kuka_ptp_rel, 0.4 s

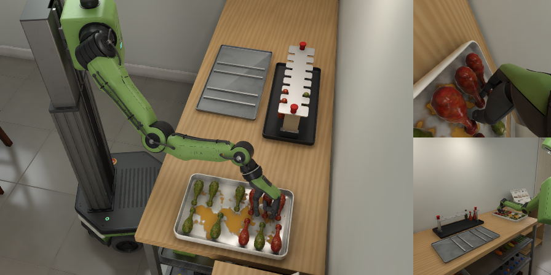R joints 36 37 57 -60 -5, 585 -601 19, -18 -50 -85, 95 -33 -1, 17, tips 15 24 125, 16 69 126, 6 43 74, -10 40 67. Torso joints 699. Base. Camera 351 -1310 1200, 4 67 -74, 100 -8 -1

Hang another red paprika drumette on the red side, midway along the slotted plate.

GRIP(5.6)
SET_thumb({thumb_x -0.1, thumb_y 8.0, thumb_z 0.0})
SET_index({index_x 0.1, index_y -9.6, index_z 0.1})
